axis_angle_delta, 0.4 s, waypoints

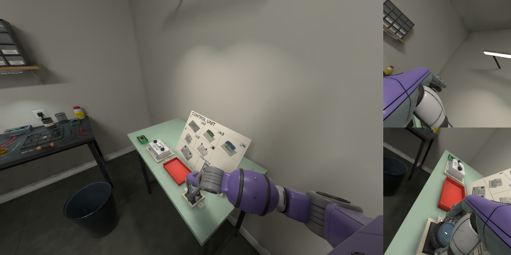R 472 -161 41, 0 -1 -100, 99 13 0, 48, tips 15 15 124, 23 78 126, 6 78 125, -10 43 56. L 479 310 410, 36 -92 -13, -89 -31 -34, 96, tips 15 12 123, 21 -106 124, 4 -106 125, -13 -107 122. Base. Head -20 30. Camera 140 -31 584, 81 -30 -50, -34 -94 0

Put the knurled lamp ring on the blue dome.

right position: 0.1 0.0 -0.1; rotation: 0.00 0.00 -1.00 49.8; gripper: 3.4; thumb: 0.2 1.6 -0.2; index: -0.1 -0.7 -0.1; middle: 0.1 -0.8 -0.1; ring: 0.0 0.0 0.0
left position: 0.0 0.0 0.0
base: 0.0 0.0 0.0
